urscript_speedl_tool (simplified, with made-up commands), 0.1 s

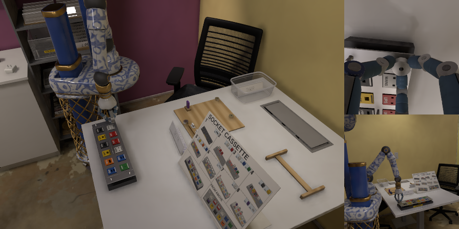R -338 893 1041, 0 100 -1, 100 0 -2, 21, tips 0 -19 145, 16 10 145, -16 9 145. Base. Camera 962, -1 64 77, 100 2 0

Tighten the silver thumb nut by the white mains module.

speedl(in_tool([0.000, 0.000, 0.000, -0.02, 0.00, 2.17]), a=5)
rq_move(244)
set_thumb([0.000, 0.000, 0.000])
set_index([0.000, 0.000, 0.000])
set_middle([0.000, 0.000, 0.000])
set_base([0.000, 0.000, 0.00])
